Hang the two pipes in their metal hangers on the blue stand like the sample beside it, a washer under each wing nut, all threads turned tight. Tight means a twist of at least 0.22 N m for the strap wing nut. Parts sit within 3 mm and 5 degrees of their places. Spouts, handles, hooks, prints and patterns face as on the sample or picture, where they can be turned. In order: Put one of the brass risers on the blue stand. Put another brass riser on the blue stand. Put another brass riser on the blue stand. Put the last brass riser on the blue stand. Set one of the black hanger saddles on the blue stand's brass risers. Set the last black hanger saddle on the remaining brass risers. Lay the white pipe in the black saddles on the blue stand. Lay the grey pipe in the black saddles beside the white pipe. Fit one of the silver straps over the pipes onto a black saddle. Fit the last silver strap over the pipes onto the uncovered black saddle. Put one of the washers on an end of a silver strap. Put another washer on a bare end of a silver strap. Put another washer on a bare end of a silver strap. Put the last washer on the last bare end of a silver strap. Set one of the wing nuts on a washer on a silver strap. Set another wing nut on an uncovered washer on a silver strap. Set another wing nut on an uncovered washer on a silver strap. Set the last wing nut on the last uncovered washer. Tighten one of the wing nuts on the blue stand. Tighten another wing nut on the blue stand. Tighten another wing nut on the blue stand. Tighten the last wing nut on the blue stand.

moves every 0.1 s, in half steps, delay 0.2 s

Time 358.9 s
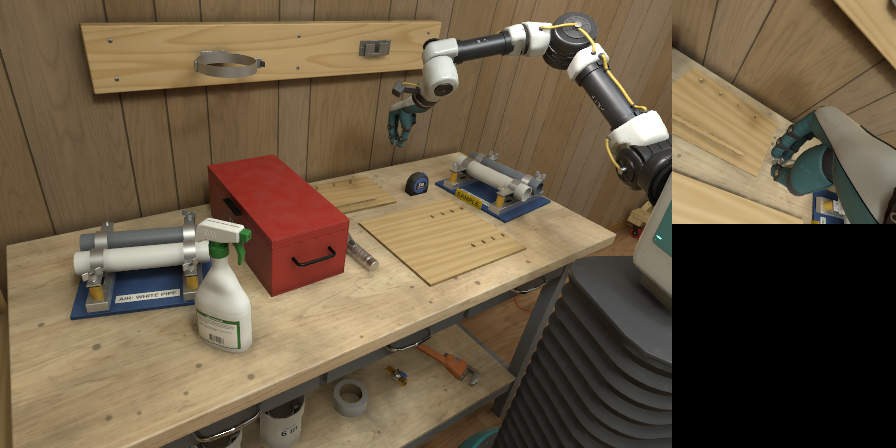C532 R547609539500600500454500589007t514534624i523555626m506558626r490543556l478542551e634535525

B531515499
B534517499
B537518499
B540519498
B542520498
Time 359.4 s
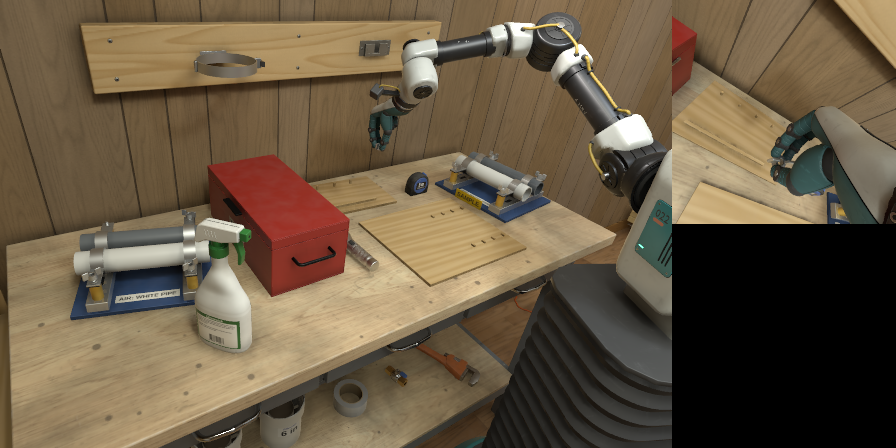C532 R533609530500600500454500589007t514533624i524554625m506557625r490543556l478542551e620535516

B544521498
B546522499
B548523498
B550524498
B551525498
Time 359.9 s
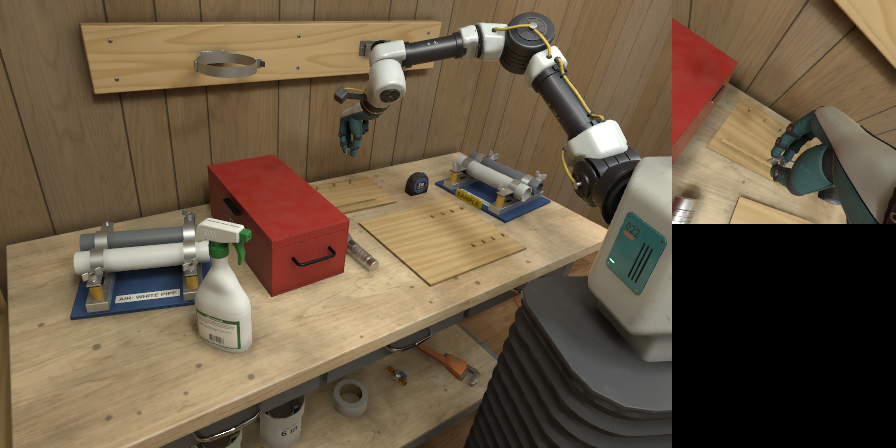C532 R513609518500600500455500589007t514533624i524554625m506557625r490543556l478542551e600535503

B553526498
B553526498
Rt501518494i498494498m500491496 B554526498
B555526498
B555526498
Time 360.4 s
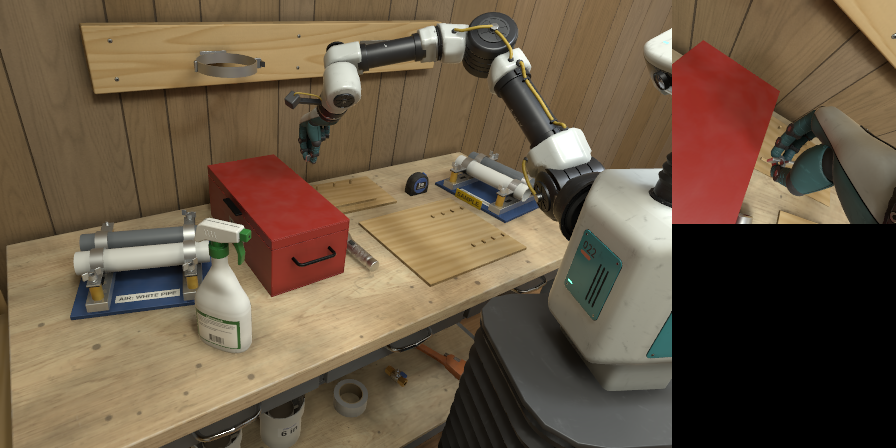C532 R488609502500600500456500590007t514533624i524554625m506557625r490543556l478542551e576535487

B555526498
B555526497
B555526498
B555526498
B553526498
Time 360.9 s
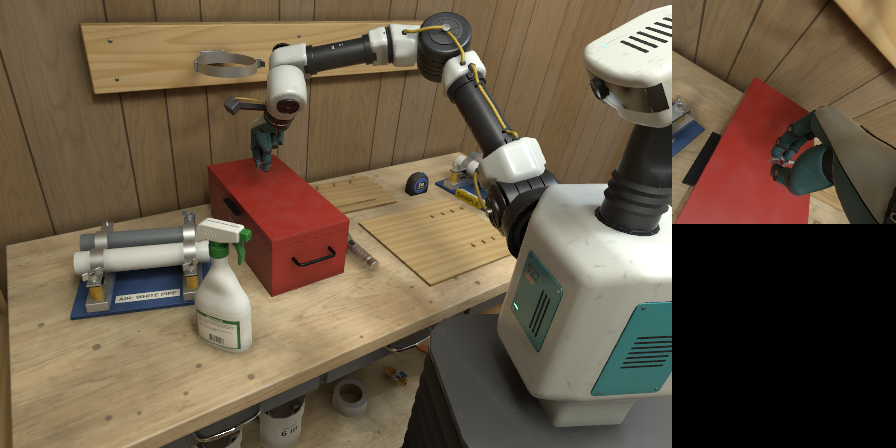C532 R462609487500600500456500590007t514534624i524554625m506557626r490543556l478542551e549536470

B551525498
B551525498
B549523498
B547523498
B545522498
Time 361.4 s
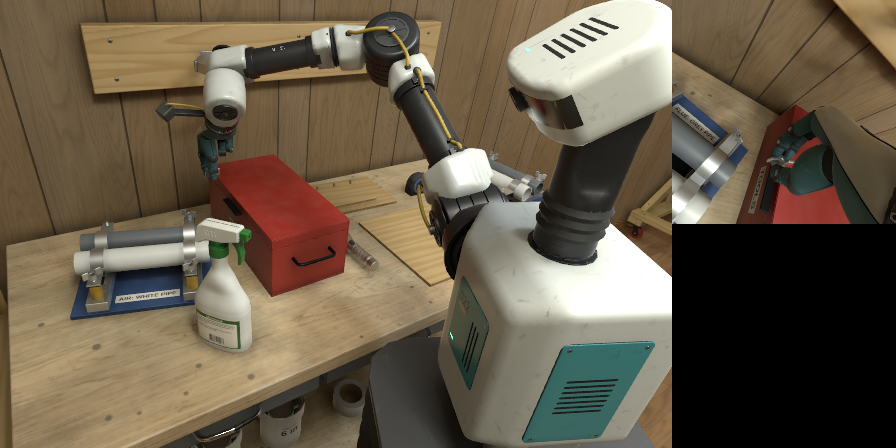C532 R436609471500600500457500590007t514534624i524554625m506557626r490543556l478542551e523536454

B543521498
B541519498
B538518499
B535517499
B533516499
